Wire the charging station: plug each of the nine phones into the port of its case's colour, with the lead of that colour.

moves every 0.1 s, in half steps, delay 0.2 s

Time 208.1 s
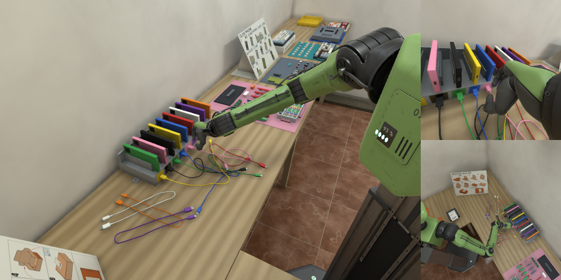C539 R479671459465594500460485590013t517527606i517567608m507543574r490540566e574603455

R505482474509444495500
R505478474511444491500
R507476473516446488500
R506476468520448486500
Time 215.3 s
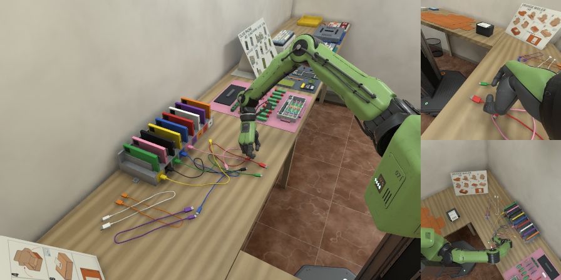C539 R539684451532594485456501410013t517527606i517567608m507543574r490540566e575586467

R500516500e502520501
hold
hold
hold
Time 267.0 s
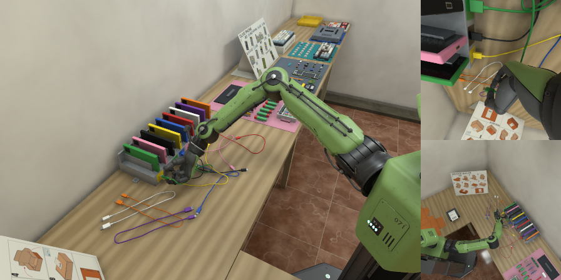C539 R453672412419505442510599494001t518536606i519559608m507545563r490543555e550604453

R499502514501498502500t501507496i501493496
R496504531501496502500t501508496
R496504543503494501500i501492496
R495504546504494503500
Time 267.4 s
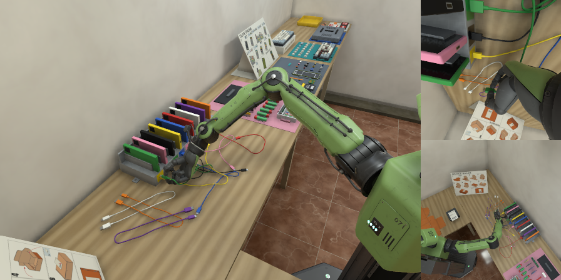C539 R453672414419505441510599494001t518536606i518559608m507545563r490543555e551606453

R494504544504498503500
R494504539505502502500
R489502531506506499500
R486500521505508497500
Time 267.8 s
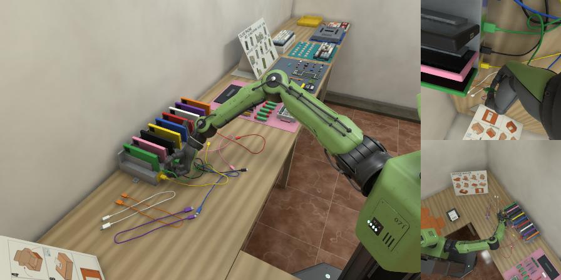C539 R452673423421505439509600497001t518536606i518559608m507545563r490543555e552608454

R486498512505508497500
R489500506504508500500
R490500503504510503500
R492502502502512504500
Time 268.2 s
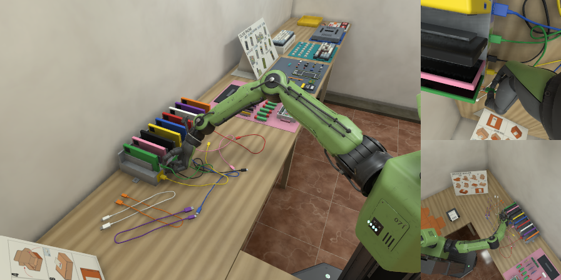C539 R449673428418508443510600500001t518536606i518559608m507545563r490543555e550606453

R494500501502510504500
R496500502
R498500505
R497500508501500497500t501510495i502490495
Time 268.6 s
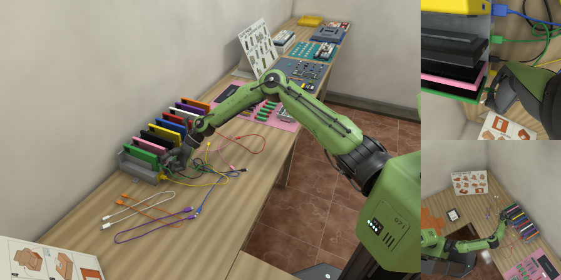C539 R447673428414507449508600501001t518536606i518559608m507545563r490543555e550606453

R495500507500500496500t501512494i502489494
R494498505501500493500t502514493i503487492
Rt502515492i503485491
Rt504517490i504484489
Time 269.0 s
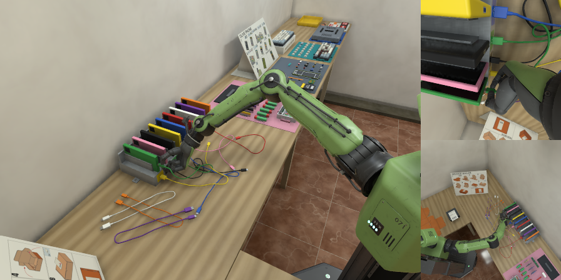C539 R447673429414509449510600501001t516536606i518559608m507545563r490543555e548605452

Rt504517490i503483489
hold
hold
R500500500500498500500t505516491i504484490
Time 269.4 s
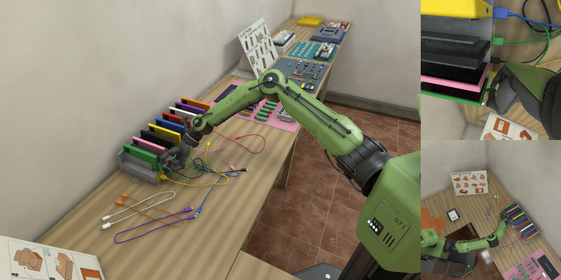C539 R447673429414510449511599501001t515536606i518559608m507545563r490543555e548605451

R504500498501494502500t504515492i503485491
R504500495502494504500t504514492i503486491
R504500491502496504500t503510495i502490494
R506500490499496503500t502505497i500494496
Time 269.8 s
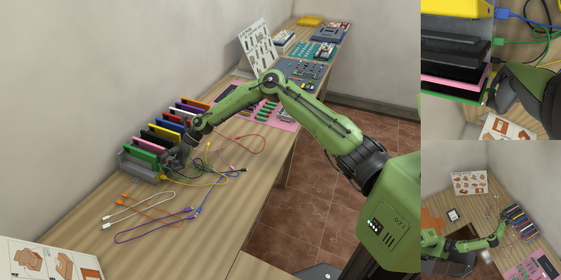C539 R447673429416510447510599502001t517536606i519559608m507545563r490543555e549605452

R509500491498494501500
R511500494496494502500
R510500497496494502500i501495497
hold
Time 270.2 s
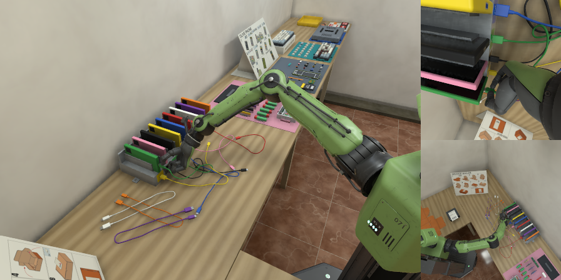C539 R449673428417508444508600502001t518535606i518558608m507545563r490543555e550606453

hold
hold
R497500499504502503500t501508497i501494497
R496500502505502506500
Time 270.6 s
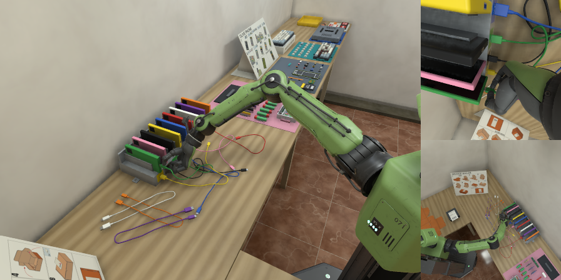C539 R449673427418507443508600501001t518535606i518558608m507545563r490543555e550607454

R495500503505502504500t501508496i501493496
R493500504503504501500
R494500505501504497500
R495498507500504496500
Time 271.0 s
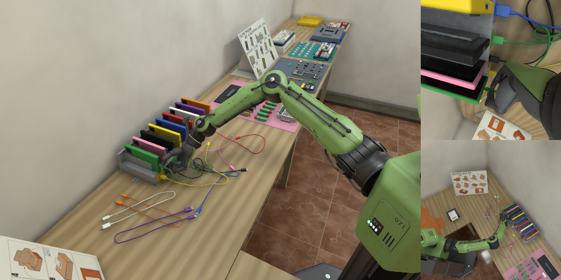C539 R448673428417507445506600504001t518536606i518558608m507545563r490543555e550607453

R495498507499504494500
R496500505498504492500
R496500505498504492500
R496498505498504492500t502509496i502492496
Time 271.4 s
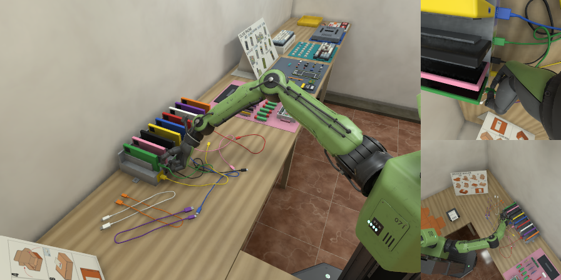C539 R447673429416510447510599502001t517536606i518558608m507545563r490543555e549605452

Rt502511495i502491495
Rt502512494i502489494
Rt503514492i502487492
R498500501t504515491i503486491
